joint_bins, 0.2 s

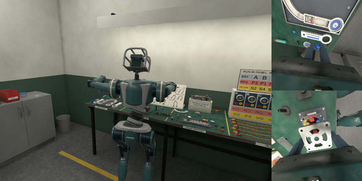R joints 87 19 -81 120 -89 98 -156, 317 -17 129, 0 0 -100, -97 25 0, 90. L joints 93 70 -91 72 -104 87 -105, 495 578 129, 10 24 -96, -96 29 -3, 22. Torso joints 333. Base. Camera -1198 -259 611, 95 21 -23, 22 -98 2

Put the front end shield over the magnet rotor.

126 138 127 135 124 127 125 181 128 128 128 128 128 128 128 51 128 128 128 128
